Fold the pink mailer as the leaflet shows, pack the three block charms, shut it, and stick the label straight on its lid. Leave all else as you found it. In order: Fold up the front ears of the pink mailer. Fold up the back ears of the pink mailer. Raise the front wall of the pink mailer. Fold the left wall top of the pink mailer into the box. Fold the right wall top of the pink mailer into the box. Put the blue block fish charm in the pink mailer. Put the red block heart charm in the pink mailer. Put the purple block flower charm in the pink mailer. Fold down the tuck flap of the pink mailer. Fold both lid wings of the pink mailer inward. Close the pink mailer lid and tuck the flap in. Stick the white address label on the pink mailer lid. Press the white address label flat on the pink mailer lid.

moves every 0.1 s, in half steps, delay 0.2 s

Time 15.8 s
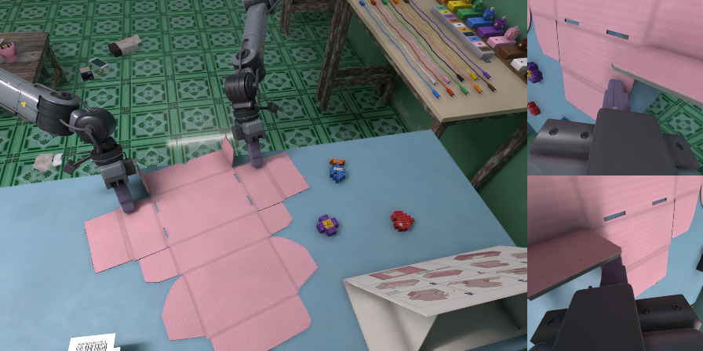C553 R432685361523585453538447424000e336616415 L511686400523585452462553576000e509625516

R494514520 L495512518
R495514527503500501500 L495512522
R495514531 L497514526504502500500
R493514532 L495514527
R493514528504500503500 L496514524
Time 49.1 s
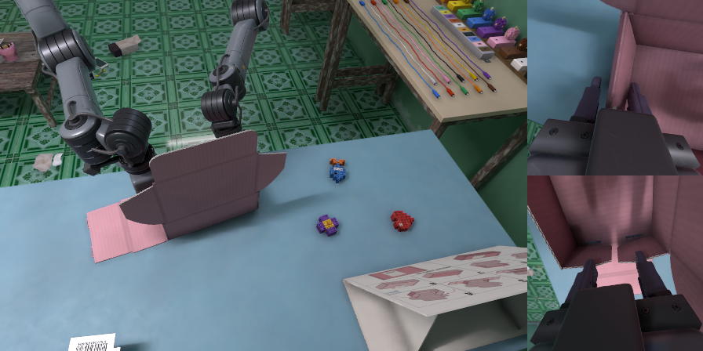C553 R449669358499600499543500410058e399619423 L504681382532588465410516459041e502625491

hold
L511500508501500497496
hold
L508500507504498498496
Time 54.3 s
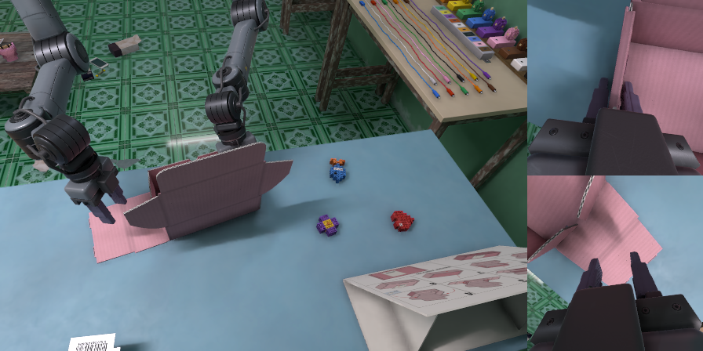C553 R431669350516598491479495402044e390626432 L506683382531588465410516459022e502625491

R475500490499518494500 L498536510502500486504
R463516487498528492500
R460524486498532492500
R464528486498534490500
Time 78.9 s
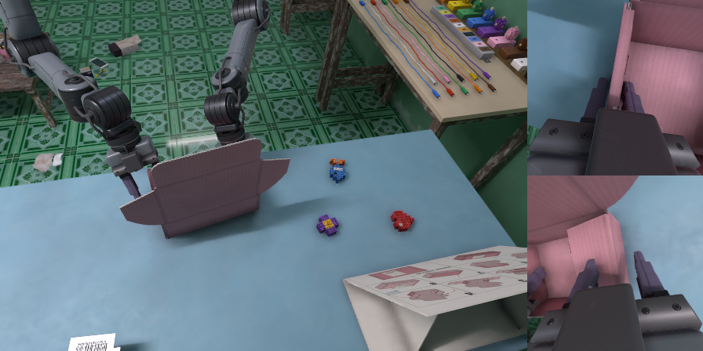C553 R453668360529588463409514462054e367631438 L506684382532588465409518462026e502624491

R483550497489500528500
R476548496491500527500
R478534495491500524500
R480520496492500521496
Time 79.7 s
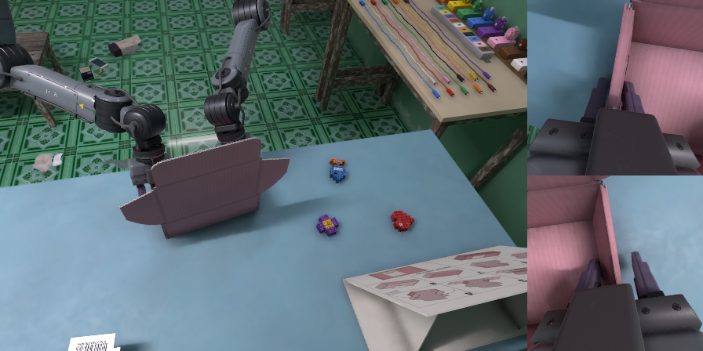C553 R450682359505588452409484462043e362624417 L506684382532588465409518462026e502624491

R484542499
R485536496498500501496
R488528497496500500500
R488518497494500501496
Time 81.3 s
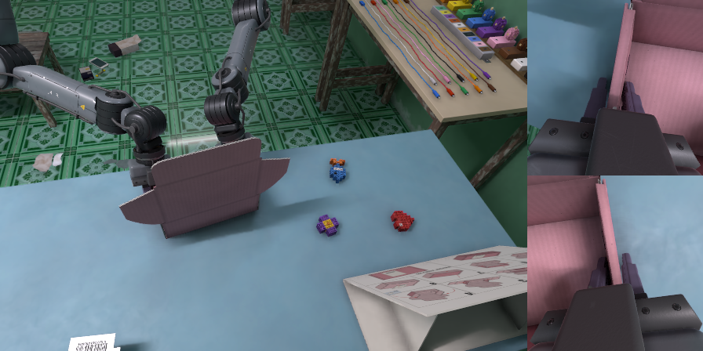C553 R449683360504588454409484462022e363625418 L506684382532588465409518462026e502624490

R488548497
R488546497
R490536498
R496522500
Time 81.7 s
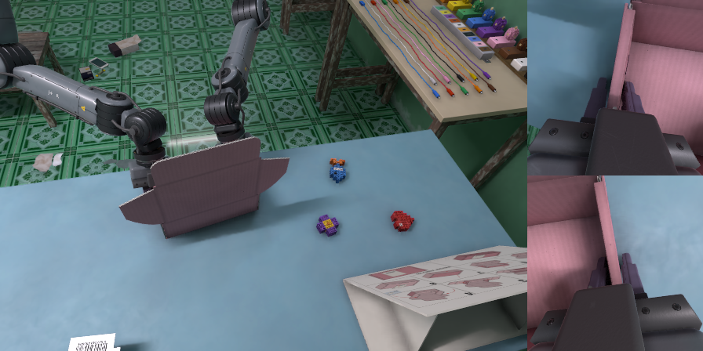C553 R449684360504589454409484462022e364624419 L505684382532588465409518462026e502624491

R497516499
R497516499494498501500
hold
hold
R501500502498498492508 L496504506492502506504
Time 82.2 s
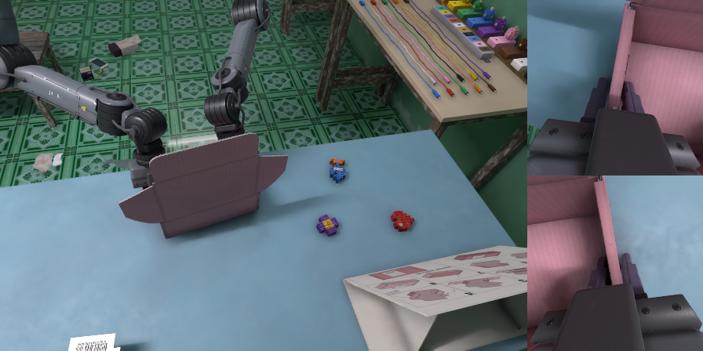C553 R449684360503589455409484462022e364625419 L505684382532588465409518462026e502624491

R504480503501500484518 L495484504489502514514
R507448506503500488500 L493452503493502512500
R511420504506500493500 L492422497499502507540
R504406503505500497500 L505412497502502504540
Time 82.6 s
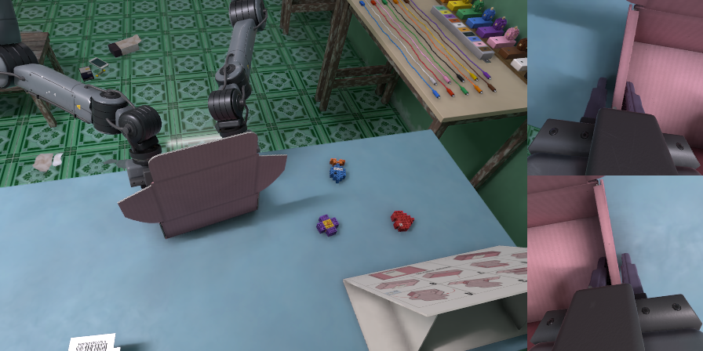C553 R450679361509590457408492462031e363627423 L504679384525589462408509462034e499627494

R489410514504500500500 L519420507502506499529
R470440539506500499500 L531446523504516494500
R460470550508500498500 L541468529506526490500
R470490534506500499500 L546486531508532489500
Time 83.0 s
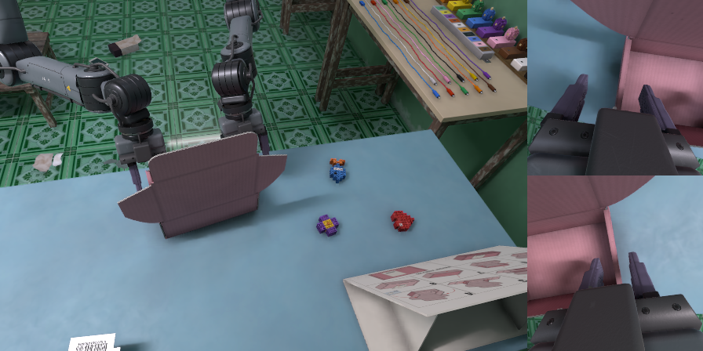C553 R447660365511592461408495462040e364629429 L508662385523590462406510468078e495628495

L549494528508532489500
L546500522508532489500
R502502499 L538504520506530490500
L519506513504518494500
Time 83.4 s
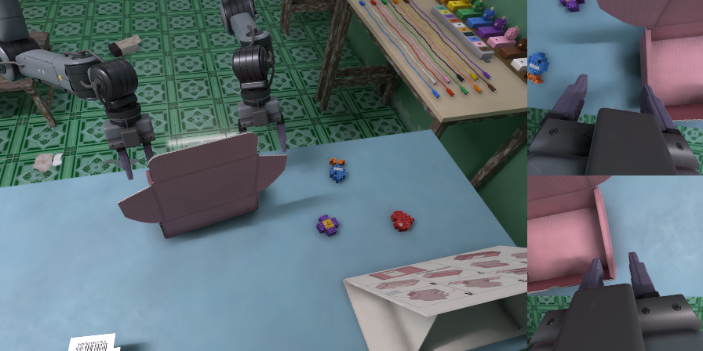C553 R444659369512593464408497462040e362630434 L518660391520590462402519493078e492629498

L505502506
hold
hold
hold
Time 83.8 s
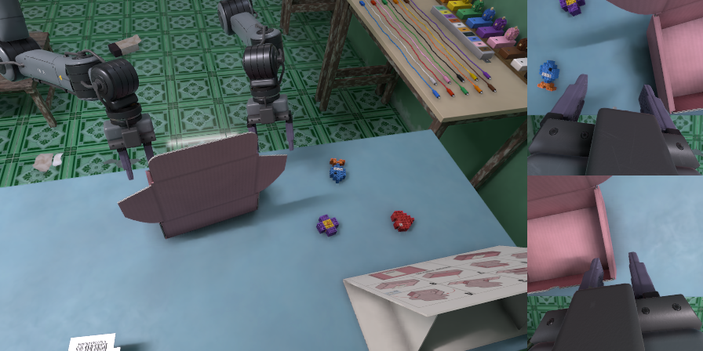C553 R444659369511593464408496462040e362630433 L520660393520590462402522501078e491630499

hold
R502502499 L499502498
R503502496 L500502496
L501500497
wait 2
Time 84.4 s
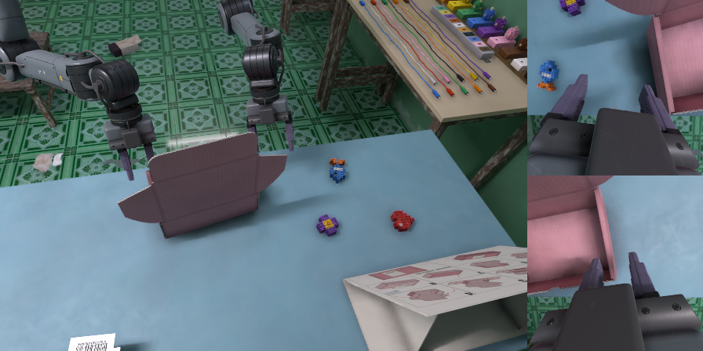C553 R444659369511593464408496462040e362630433 L520661393520590462402522501078e492630498

hold
hold
L499500503 B501501498
L499500507500498500500 B502502496
L499500512 B503504494
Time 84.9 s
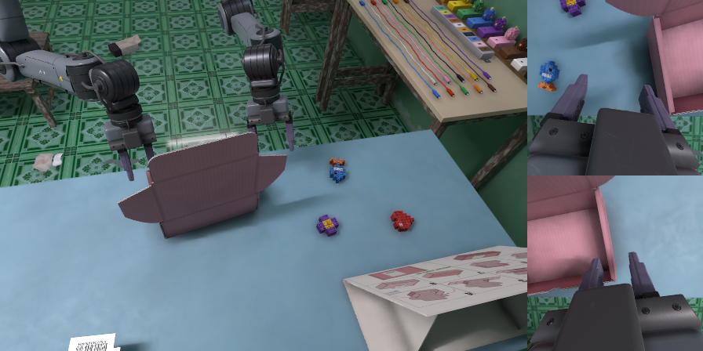C553 R444659369511593464408496462040e362630433 L520661393520590462402522501078e492630498

L501502515500496500500 B504505492
R501500502 L500502518 B505506491
L498500519500496500500 B506507489
L497500521500494500500 B507508487
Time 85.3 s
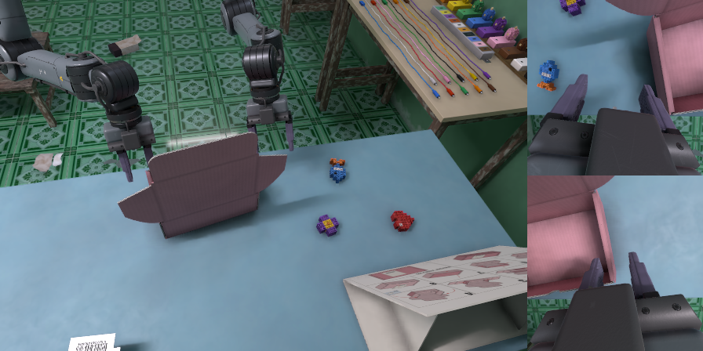C553 R444659368511593464407496464040e363630434 L520661393520590462402522501078e494630499

L497502526500494500500 B508508486
L498500528500494500500 B508509485
L499500529500494500500 B509510483
L498500532500492500500 B509511482
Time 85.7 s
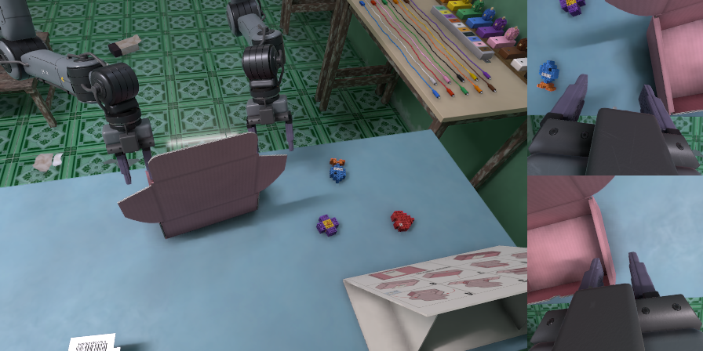C553 R443659365509593463405496468040e366630435 L520661393520590462402522501078e499631500

L498500534500492500500 B510511482
L497500535501492502500 B510512481
L495502536501492502500 B511512480
L497500535500492500500 B511512480
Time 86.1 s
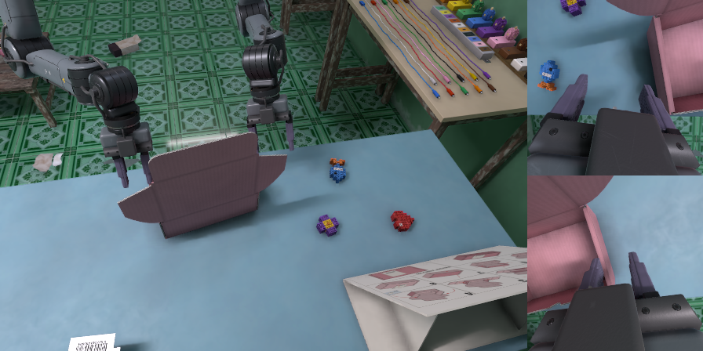C553 R442659362507593463404497474040e369630437 L520661393520591462402522501078e505632500

L497500535502492499500 B511512480
L497500535502492499500 B510512480
L497500535500492500500 B510512480
L495502536500494500500 B510512481
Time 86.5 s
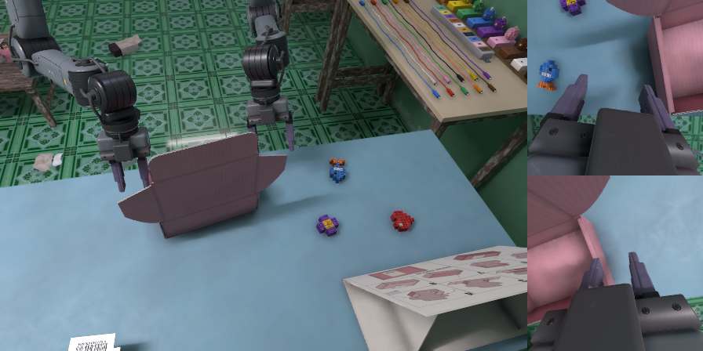C553 R441659360505593463402497479040e371630437 L520661393520591463402522501078e512631500

L496502533500494500500 B510511482
L497500530500494500500 B510511482
L497500530500492500500 B509510483
L498500528500492500500 B508509484
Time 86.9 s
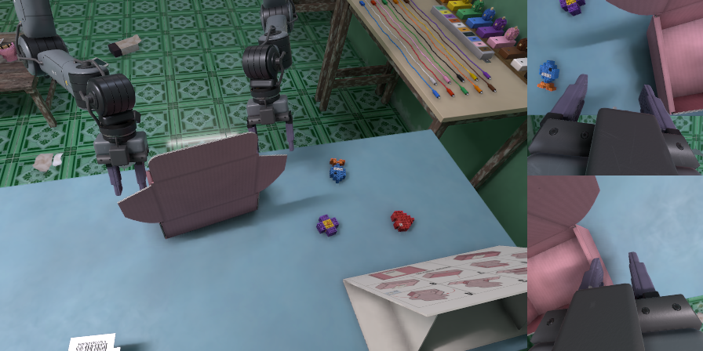C553 R440659356502593462401497485040e376630439 L520661393520591463402522502078e525630500

L497500526 B507509486
L497500521500496500500 B507508488
L498500519 B506507489
L499500516500496500500 B505505491
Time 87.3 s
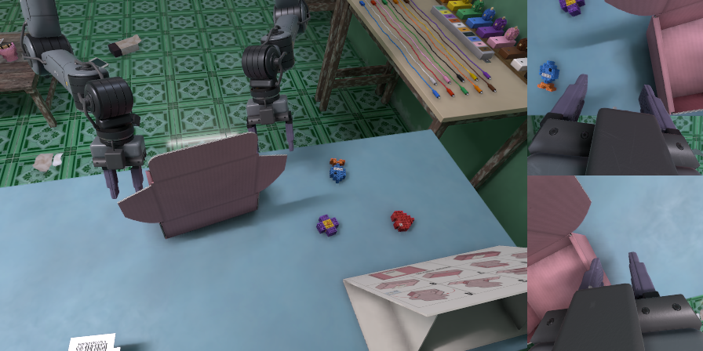C553 R439659354501593462401497490040e378630439 L520661393520591462402522501078e534628498

L498502514 B504504493
L498502510500498500500 B503503494
L500500504 B502503496
L499500503
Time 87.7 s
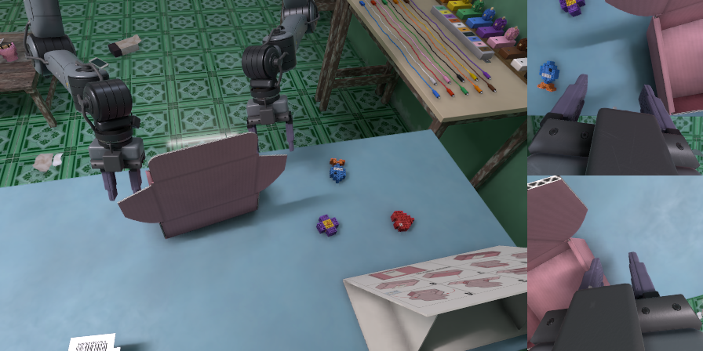C553 R438659353500593462400496492040e380630440 L520661393520590462402522501078e540627496

hold
hold
hold
hold
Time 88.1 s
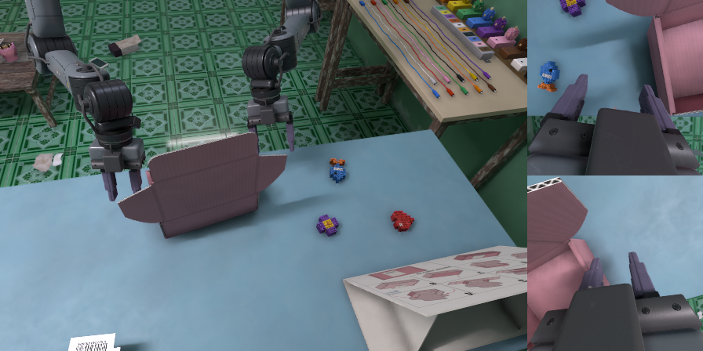C553 R438659353500593462400496492040e380630440 L520661393520590462402522502078e541627496

L537502503500494504500
L574504507499486507500
L592512512500484509500
L600516510500484509500
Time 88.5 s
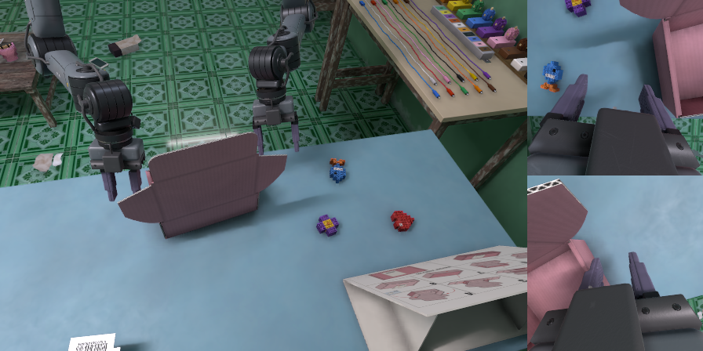C553 R438659353500593462400496492040e380630440 L528661393519591463402519497078e532628501

L603520511501484511500
L603520511501484511500
L600524510501482511500
L596528510501482511500
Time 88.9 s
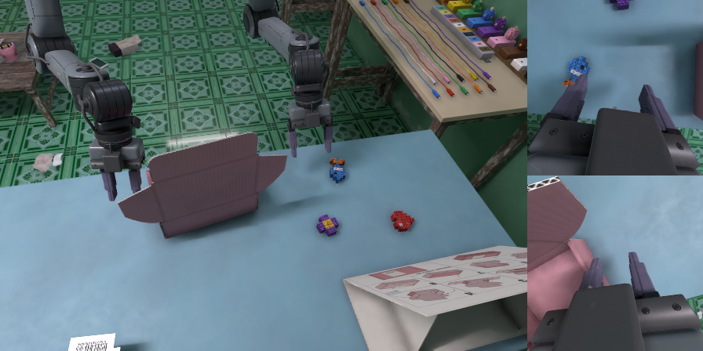C553 R438659353500593462400496492040e380630440 L550665396515593465402510485078e504632494

L573534509502484513500
L545538505504486514500
L523526502503490507500
hold
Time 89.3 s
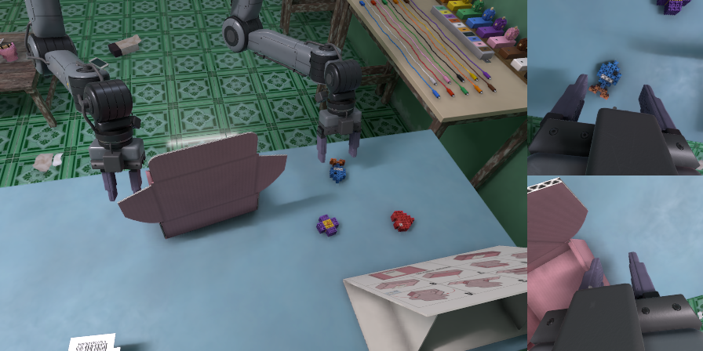C553 R438659353500593462400496492040e380630440 L565672398510594467403502475078e497632480

hold
hold
hold
hold
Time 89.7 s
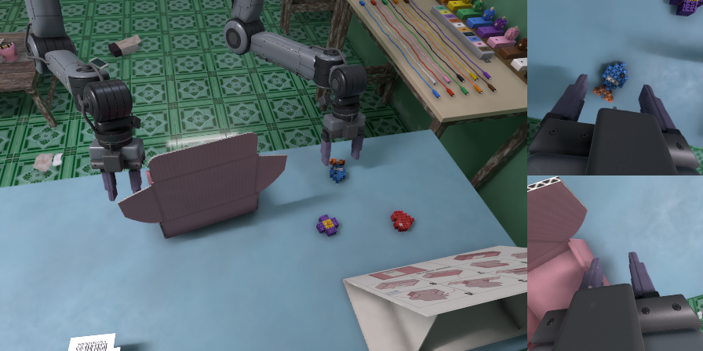C553 R438659353500593462400496492040e380630440 L567674398509595469404500472078e498632477

hold
L500498500
hold
L502500499
hold
L500500500
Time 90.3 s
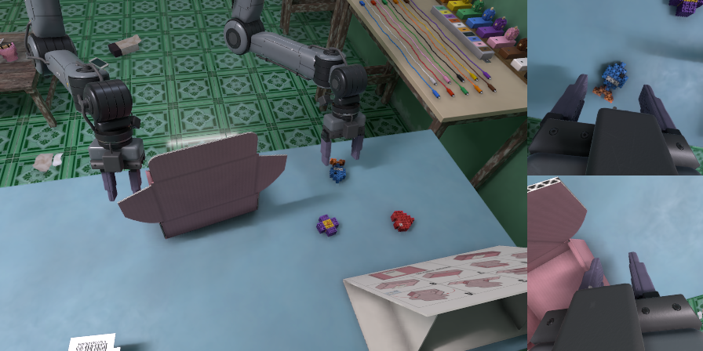C553 R438659353500593462400496492040e380630440 L567674398510594469404500472078e498632477

L500514500500500500497
L500538500
L500552500
L500550500
